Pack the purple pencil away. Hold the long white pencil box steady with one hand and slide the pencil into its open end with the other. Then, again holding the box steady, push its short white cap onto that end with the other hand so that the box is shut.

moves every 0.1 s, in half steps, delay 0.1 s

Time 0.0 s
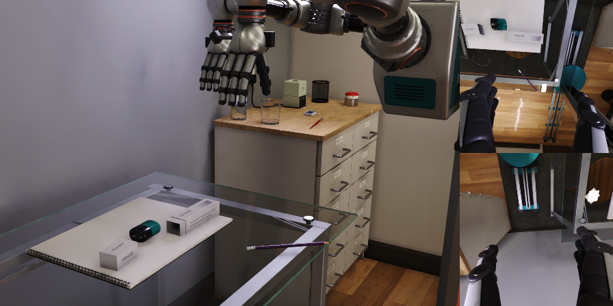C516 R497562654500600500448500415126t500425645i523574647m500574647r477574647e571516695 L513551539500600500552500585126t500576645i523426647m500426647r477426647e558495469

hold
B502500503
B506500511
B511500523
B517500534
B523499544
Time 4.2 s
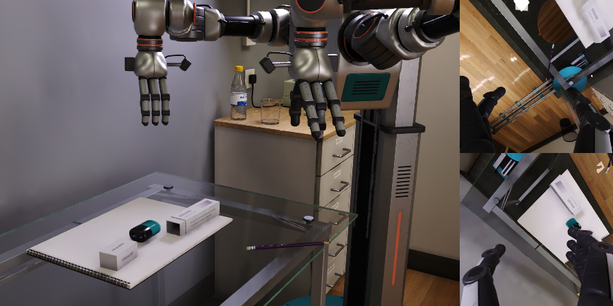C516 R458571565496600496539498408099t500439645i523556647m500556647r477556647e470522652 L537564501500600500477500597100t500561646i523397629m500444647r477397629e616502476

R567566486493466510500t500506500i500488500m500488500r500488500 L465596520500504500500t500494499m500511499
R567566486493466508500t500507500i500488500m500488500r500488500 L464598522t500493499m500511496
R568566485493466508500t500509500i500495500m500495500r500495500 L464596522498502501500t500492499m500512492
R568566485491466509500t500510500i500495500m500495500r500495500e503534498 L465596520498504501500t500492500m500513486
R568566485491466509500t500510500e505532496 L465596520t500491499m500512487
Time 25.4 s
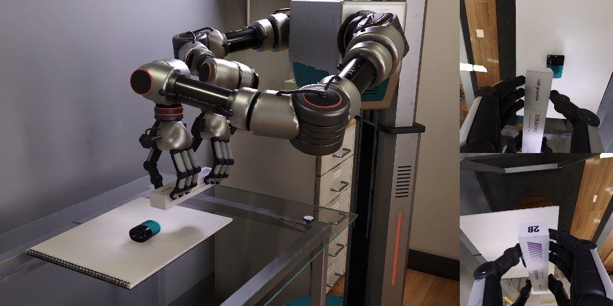C516 R487601551487597478585500447035t500472645i523524647m500525646r477525647e474539647 L471599524500600495414503551039t500530645i523474647m500473647r477473647e542554486

L500500500t500505500i500493500m500493500r500494500
Lt500509500i500490500m500490500r500491500
Lt500507500
hold
hold
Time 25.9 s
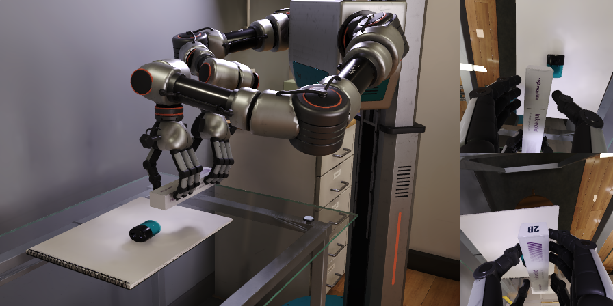C516 R487601551487597478585500447035t500472645i523524647m500525646r477525647e474539647 L471599524500600495414503551056t500537645i523464647m500464647r477465647e542554486

hold
L499498498
L498490497
L494478492
R503506498 L490460483
R506516495 L483442473e493456490
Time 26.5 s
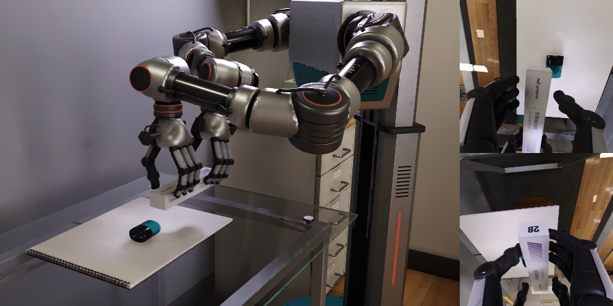C516 R487602551487597478585500447035t500472645i523524647m500525646r477525647e474539646 L470596523500600495414503551058t500538645i523463647m500463647r477464647e541551486

R510532493 L476430463e489434488
R514546492 L470422452e489434491
R514556492501500502500 L466422443e486436495
R509560496 L465426439e484436499
R505552496500500500500 L469434444
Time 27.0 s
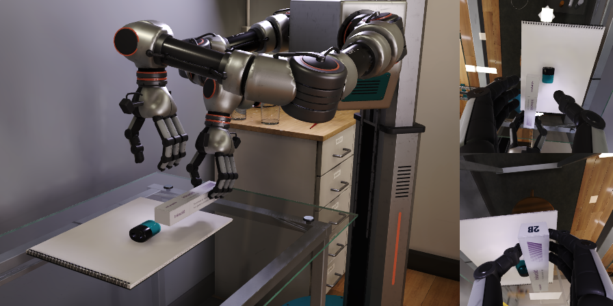C516 R490612549486597479585501447035t500472645i523524647m500525646r477525647e477544644 L463578512500600495414503551058t500538645i523463647m500463647r477464647e538537484

R502542499 L474444454
R500528500 L482462469e492466503
R500518500 L489478481e494468502
R500508500 L494490492
L499498498
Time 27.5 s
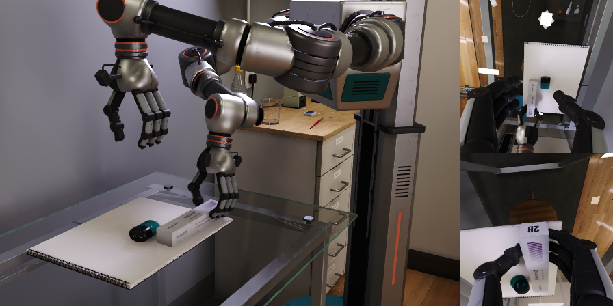C516 R491622549486597479585501447035t500472645i523524647m500524646r477524646e479550643 L457564501500600495414503551058t500538645i523463647m500463647r477464647e535525485

L500500500
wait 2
Rt500516495i500491497m500492498r500492498
Rt500506498i500497499m500497499r500497499
Rt500499500i500501500m500501500r500501500
Rt500499500
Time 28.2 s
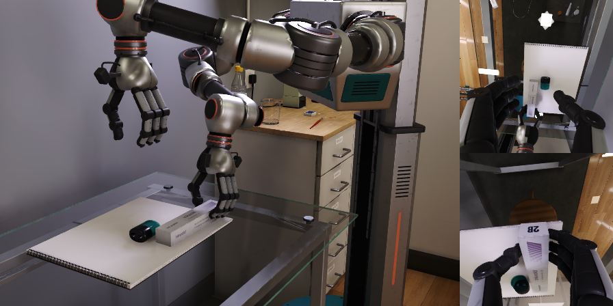C516 R491622549486597479585501447037t500470645i523525647m500525646r477525646e479550643 L457564501500600495414503551058t500538645i523463647m500463647r477464647e535525485

Rt500499500i500502500m500502500r500502500
Rt500499500i500503500m500503500r500503500
Rt500495500i500508500m500507500r500507500
Rt500490500i500513500m500510500r500510500
Rt500492500i500514500
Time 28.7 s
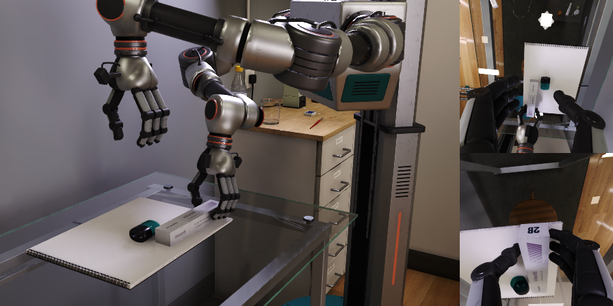C516 R491622549486597479585501447048t500466645i523531646m500531646r477531646e479550643 L457564501500600495414503551058t500538645i523463647m500463647r477464647e535525485

Rt500496500i500512500
hold
hold
Rr500501500
R502490503i500500499
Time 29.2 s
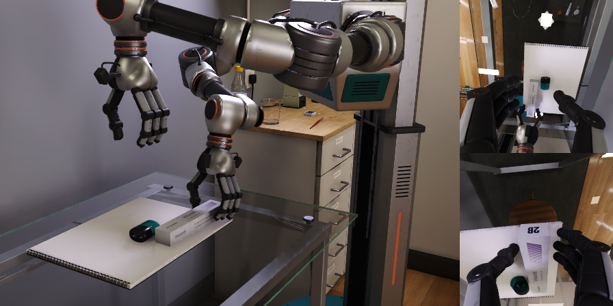C516 R491622549486597479585500447057t500462645i523542646m500536646r477536646e479550643 L457564501500600495414503551058t500538645i523463647m500463647r477464647e535525485

R504478505i500499500
R504458509i500496500
R508438514i500495500
R511418519i500496500
R513408521
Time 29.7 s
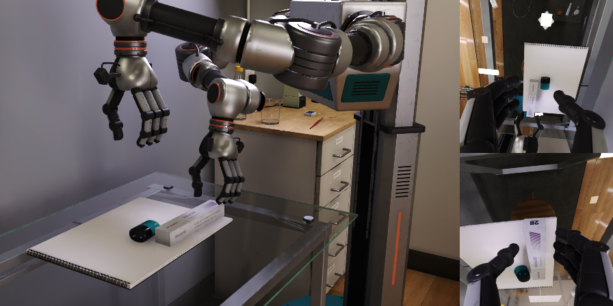C516 R493608552486597478585500447057t500462645i523538646m500536646r477537646e475543646 L457564501500600495414503551058t500538645i523463647m500463647r477464647e535525485

R511416519e486448508
R509430516
R507450510
R505472506
R502488503
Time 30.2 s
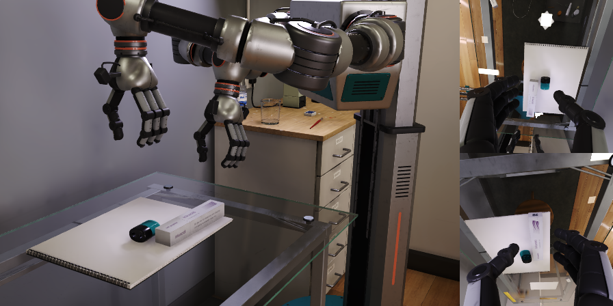C516 R495592556486597478585500447057t500462645i523538646m500536646r477537646e472534648 L457564501500600495414503551058t500538645i523463647m500463647r477464647e535525485

R500496500
hold
hold
hold
hold
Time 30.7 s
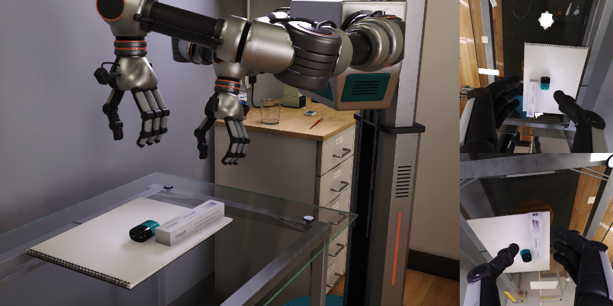C516 R495591556486597479585501447057t500462645i523538646m500536646r477537646e472533648 L457564501500600495414503551058t500538645i523463647m500463647r477464647e535525485

hold
hold
hold
hold
hold
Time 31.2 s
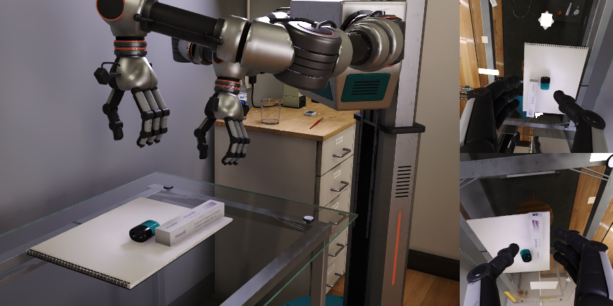C516 R495591556486597479585501447057t500462645i523538646m500536646r477537646e472533648 L457564501500600495414503551058t500538645i523463647m500463647r477464647e535525485

done
